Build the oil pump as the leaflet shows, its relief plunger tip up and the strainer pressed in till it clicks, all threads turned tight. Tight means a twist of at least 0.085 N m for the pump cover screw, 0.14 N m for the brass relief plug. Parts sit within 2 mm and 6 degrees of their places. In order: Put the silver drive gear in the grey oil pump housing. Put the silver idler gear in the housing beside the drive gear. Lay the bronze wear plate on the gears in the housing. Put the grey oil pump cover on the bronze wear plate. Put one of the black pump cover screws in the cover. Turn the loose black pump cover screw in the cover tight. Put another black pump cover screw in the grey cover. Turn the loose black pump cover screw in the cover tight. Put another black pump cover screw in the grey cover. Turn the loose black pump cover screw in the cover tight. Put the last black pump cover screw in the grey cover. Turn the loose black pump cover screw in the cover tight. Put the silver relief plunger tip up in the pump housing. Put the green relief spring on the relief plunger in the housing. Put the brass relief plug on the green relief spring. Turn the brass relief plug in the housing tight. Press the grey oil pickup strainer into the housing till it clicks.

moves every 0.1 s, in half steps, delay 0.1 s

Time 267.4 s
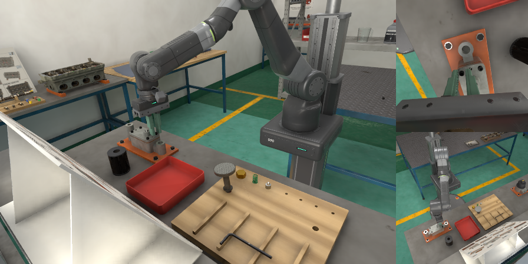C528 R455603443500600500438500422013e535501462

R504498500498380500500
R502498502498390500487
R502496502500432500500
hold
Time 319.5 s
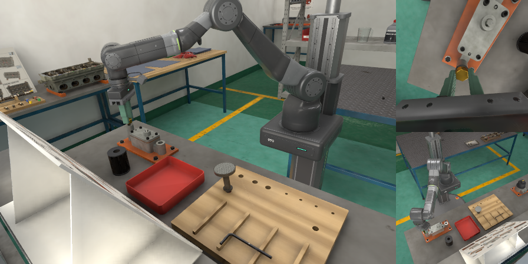C528 R428598460500600500483500401023e517515469

R502506500
hold
hold
R504504500500548500500
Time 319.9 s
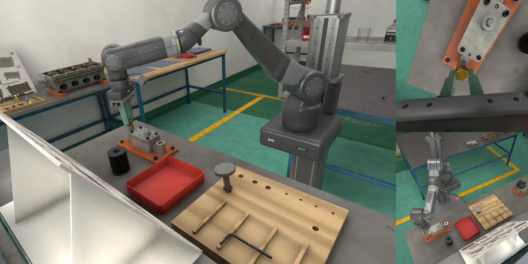C528 R428599460500600500483500401023e517515469

R504504500500596500500
R504504500500612500500
R504504500502614500500
R504504500502616500500
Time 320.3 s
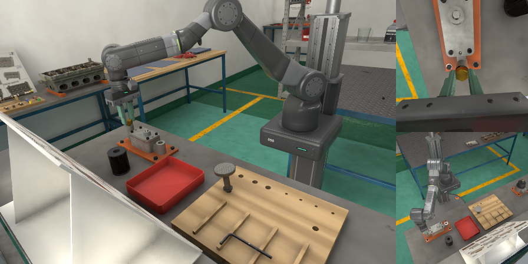C528 R428599460500600500419500441023e517515469

R504504500502616500500
R504504500502616500500
R502504500502616500500
R502504500500614500500
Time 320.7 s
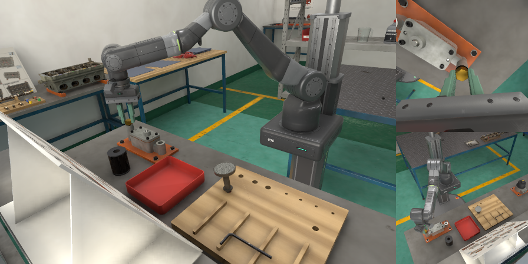C528 R428599460500600500403500524023e517515469

R502504500500614500500
R502504500502616500500
R502504500502616500500
R502504500500616500500
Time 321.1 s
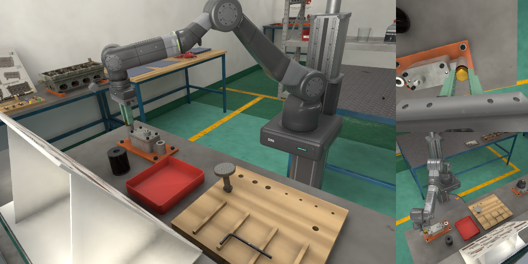C528 R428599460500600500455500589023e517516469

R502504500500616500500
R502504500500616500500
R502504500500614500500
R502504500502614500500
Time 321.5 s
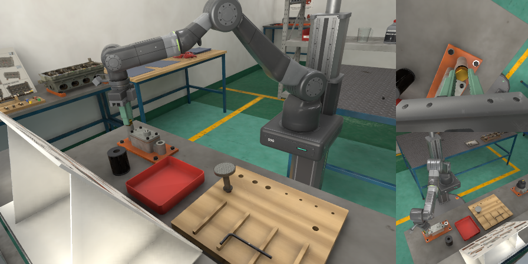C528 R428599460500600500538500592023e517515469

R502504500502616500500
R502504500502616500500
R502504500502616500500
R502504500502616500500
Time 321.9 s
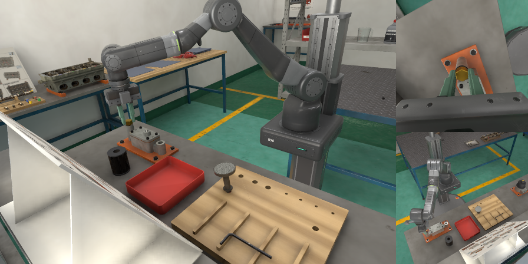C528 R428599460500600500591500541023e517515469

R502504502500616500500
R502504502500614500500
R502504502502614500500
R502504500502616500500
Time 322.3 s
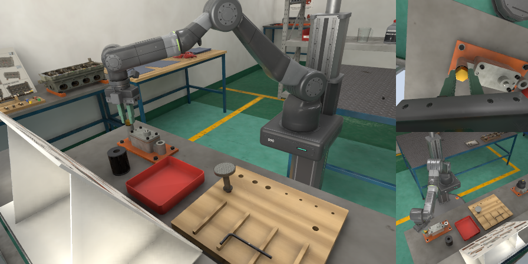C528 R428599460500600499585500448023e517515469

R504504500502608500510
R504504500502568500500
hold
hold
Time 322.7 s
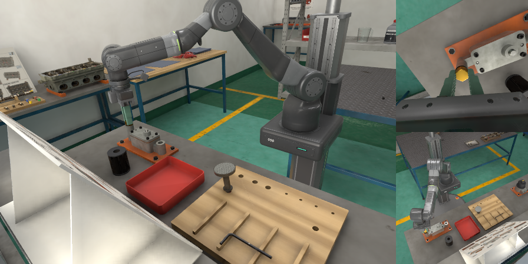C528 R428600460500600500548500412033e517515469

R502498502500494500500
R502496502500452500500
R502496502500408500500
R504498500498390500500
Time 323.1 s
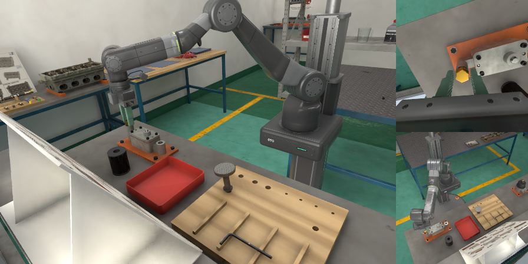C528 R428600460500600500576500435033e517515469

R504498500498386500500
R502498500500384500500
R502498500500384500500
R504498500498386500500
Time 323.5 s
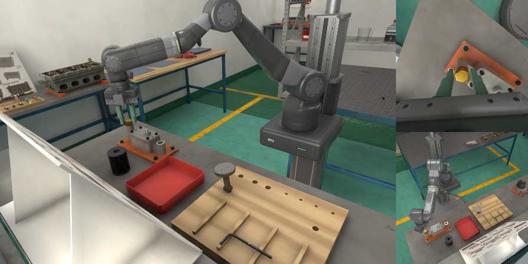C528 R428600460500600500599500516033e517516469

R504496502498386500500
R502498502500386500500
R502498500500384500500
R502498500498384500500
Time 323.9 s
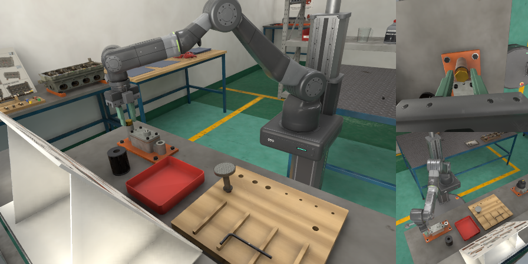C528 R428600460501600500551500586033e517516469

R504498500498386500500
R504498500500386500500
R502498500500384500500
R502498500500384500500
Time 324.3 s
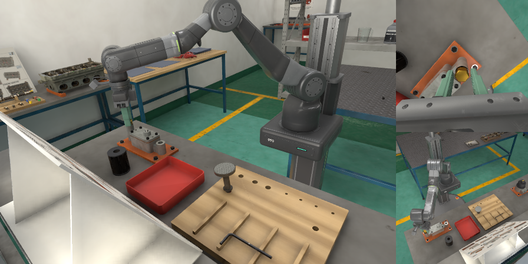C528 R428600460501600500467500594033e517516469

R502498502500386500500
R504496500498386500500
R504498500498386500500
R502498500500386500500
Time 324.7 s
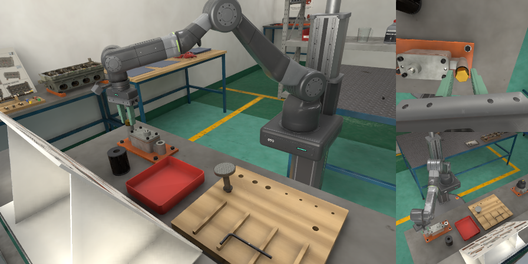C528 R428600460500600500407500536033e517515469

R502498500500384500500
R502498500498384500500
R502498502498386502500
R502498502500386502500
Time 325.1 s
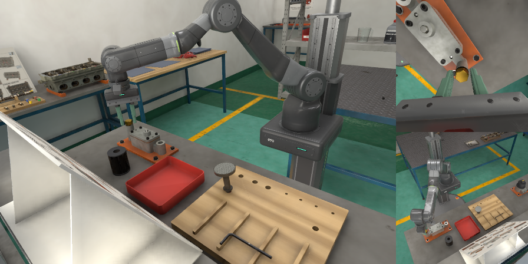C528 R428600460500600500412500452033e517515469

R504498500500392500481
R504498500500434500500
R502498500500478500500
hold
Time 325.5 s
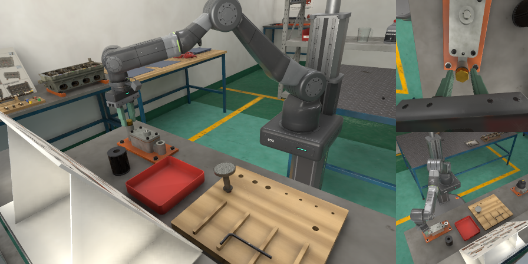C528 R428600460500600500448500415033e517515469

hold
hold
hold
hold
R502498500500548500500
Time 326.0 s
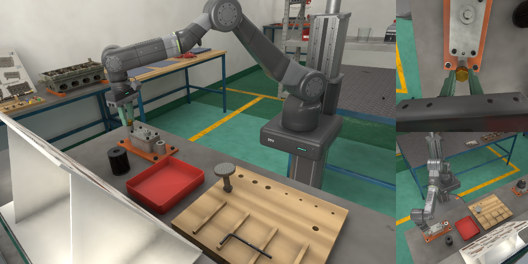C528 R428599460500600501448500415023e517515469

R502498500500596500500
R502498500500614502500
R502498500500614502500
R502498500502614500500
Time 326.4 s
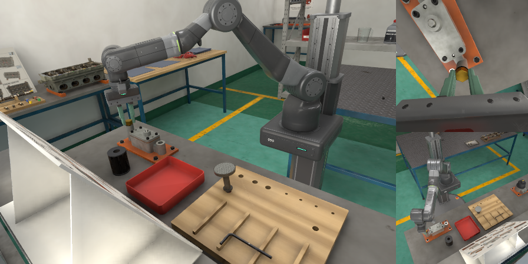C528 R428600460500600500403500477023e517515469

R502498500502616500500
R502498500502616500500
R502498500502614500500
R502498500502614500500
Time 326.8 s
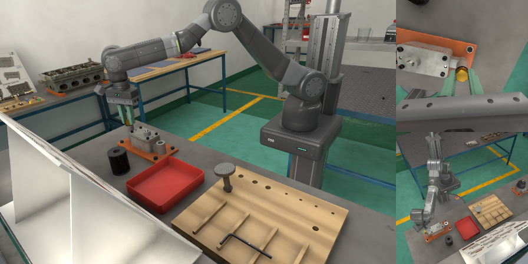C528 R428600460501600500420500560023e517516469

R502496500502616500500
R502496500502616500500
R502496500502614500500
R502496500502614502500
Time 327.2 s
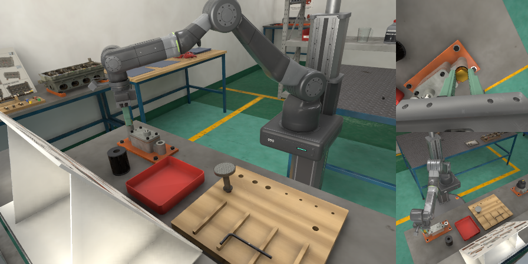C528 R428600460501600500484500599023e517516469

R502496500502616502500
R502496500502616500500
R502496500502614500500
R502496500502614500500
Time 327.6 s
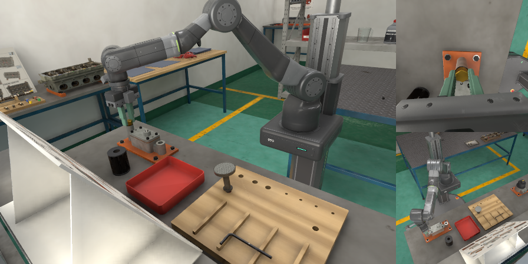C528 R428600460501600499573500568023e517516469

R502496500502614500500
R502496500502616500500
R502494500502616500500
R502494500502614500500
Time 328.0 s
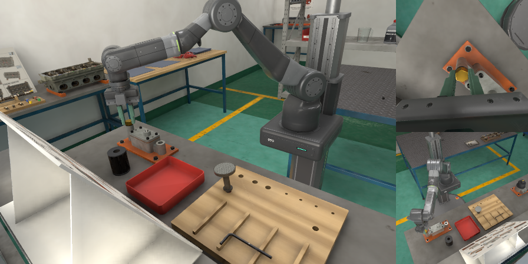C528 R428600460500600499599500488023e517515469

R502494500502614500500
R502494500502616500500
R502494500502608500510
R502494500502566500500
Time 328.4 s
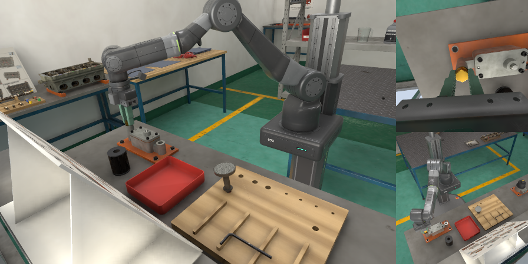C528 R428600460500600499556499417023e517515469

hold
R502494500500504500500
hold
hold
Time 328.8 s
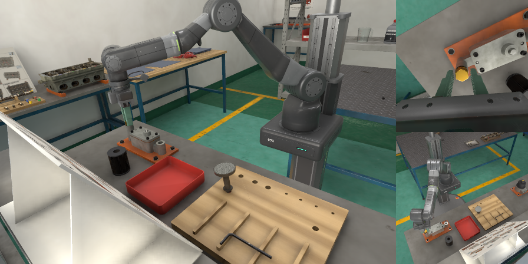C528 R428599460500600499547499412033e517515469

R504498502502490500500
R504498502500450502500
R504498500498408500500
R502498500500390500500
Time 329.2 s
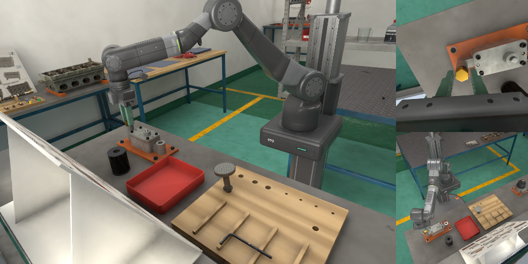C528 R428599460500600499576500435033e517515469

R502500500500386500500
R504498500498384500500
R504498502498384500500
R502496502500386500500
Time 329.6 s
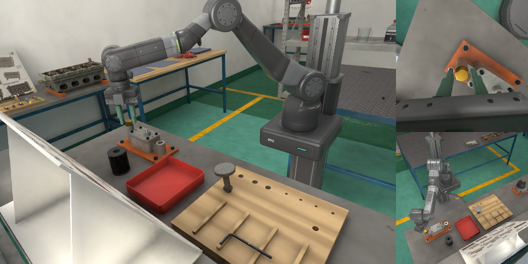C528 R428599460500600499599500516033e517515469

R502498500500386500500
R504498500500384500500
R504498500498384500500
R502496500498386500500
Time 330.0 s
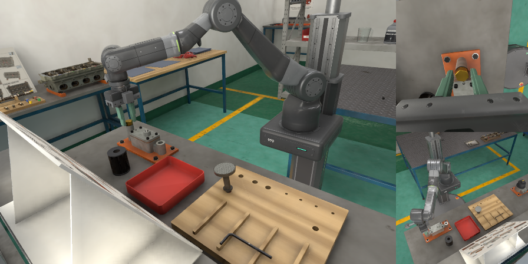C528 R428599460500600500551500586033e517515469

R502498502500386500500
R504498500500386500500
R504498500500384500500
R502498500500384500500
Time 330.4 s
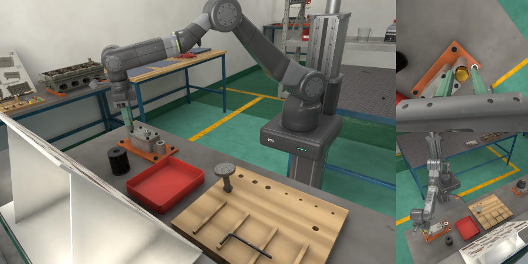C528 R428599460501600500467500594033e517516469

R502498500498386500500
R502498500498386500500
R502496502500386500500
R504496502500384500500
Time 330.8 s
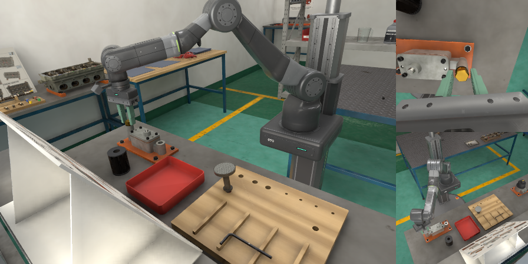C528 R428599460500600500407500536033e517516469

R504498500500384500500
R502498500498386500500
R502498500498386500500
R502498502498386502500
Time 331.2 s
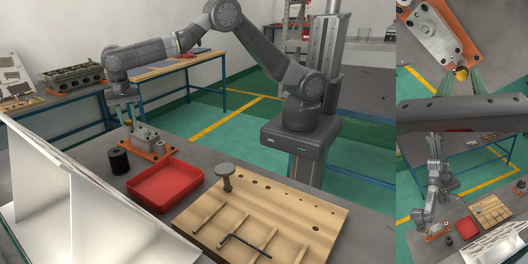C528 R428599460500600500413500452033e517516469

R504498500500392502481
R504498500500432500500
R502498500
hold
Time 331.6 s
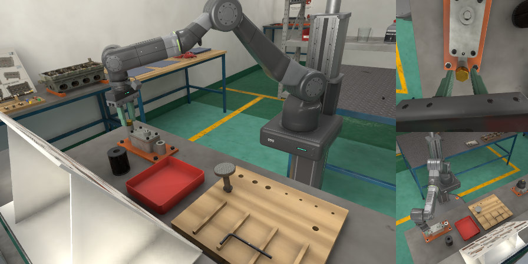C528 R428599460500600500448500415027e517515469

hold
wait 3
R502498500500548502500
R502498500500596502500
R502498500500614500500
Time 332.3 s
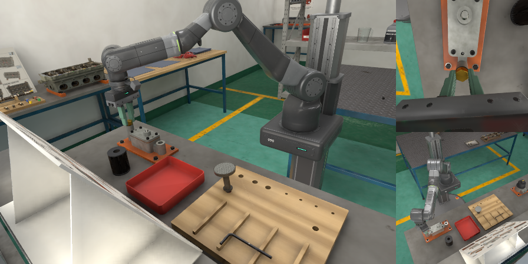C528 R428599460500600500436500423023e517515469

R502498502502614500500
R502498502502614500500
R502498502502616500500
R502498502502616500500
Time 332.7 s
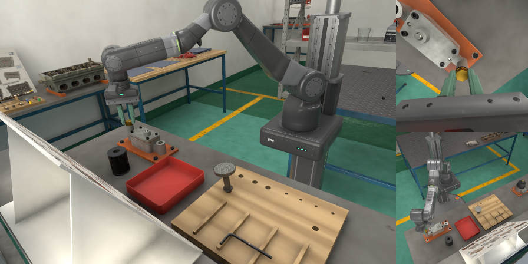C528 R428599460500600500400500510023e517515469

R504498502502616500500
R504498500502614500500
R504498500502614500500
R504498500502616498500
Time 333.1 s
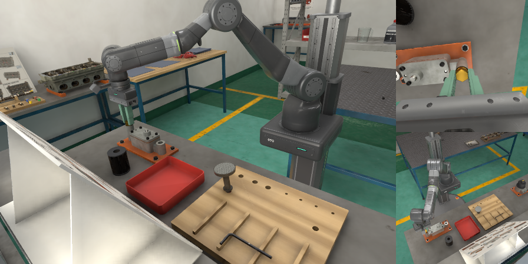C528 R428599460500600500443500582023e517515469

R504498502502616498500
R504498502502614500500
R504498500502614500500
R504498500502616500500
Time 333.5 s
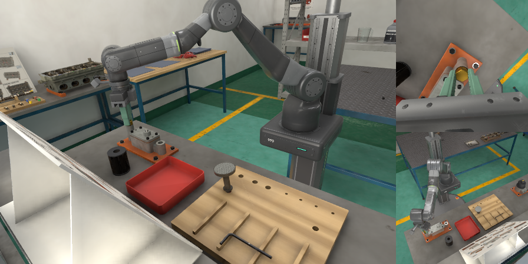C528 R428599460500600500516500599023e517515469

R504498500502616500500
R504498500502614500500
R504498500500614500500
R502498500500616500500
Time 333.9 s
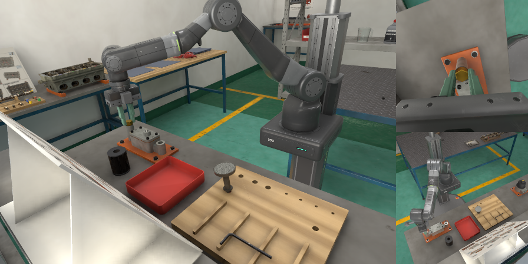C528 R428600460500600499591500541023e517515469

R502498500502616498500
R502498500500616500500
R502498500500614500500
R502498500500614500500
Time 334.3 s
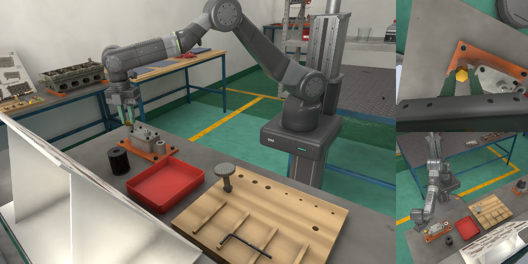C528 R428600460500600500590500456023e517515469

R502498500500608500510
R502498500500568500500
hold
hold
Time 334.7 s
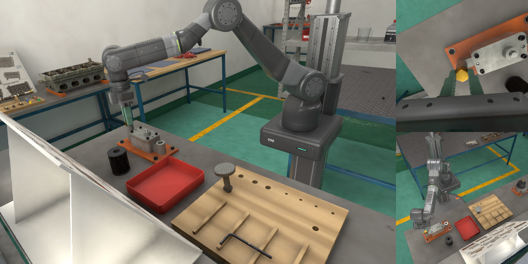C528 R428600460500600499549500413023e517515469

R504498500500500500500
hold
R502496500500492500500
R502498500500450500500
